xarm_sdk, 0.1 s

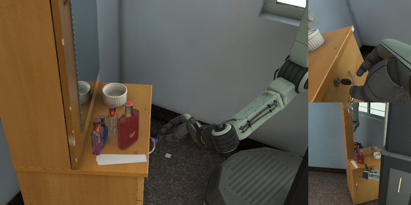R 332 365 82, 62 50 -61, 60 -80 -4, 14, tips 20 33 149, 21 79 150, 8 53 90, -13 49 80. Camera -312 1089 967, 55 -57 -61, -69 -72 5
arm.set_servo_cartesian([332.1, 365.2, 82.2, -176.2, -52.5, 34.2])
arm.set_gripper_position(100)
arm.move_thumb(19.7, 33.3, 148.7)
arm.move_index(20.7, 79.4, 150.0)
arm.move_middle(8.0, 52.6, 89.6)
arm.move_ring(-13.4, 48.5, 79.8)

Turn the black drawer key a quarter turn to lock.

arm.set_servo_cartesian([342.4, 374.5, 82.1, -176.1, -52.4, 34.1])
arm.set_gripper_position(99)
arm.move_thumb(19.8, 32.8, 149.0)
arm.move_index(20.6, 80.1, 149.9)
arm.move_middle(8.1, 52.6, 89.8)
arm.move_ring(-13.3, 48.4, 79.7)
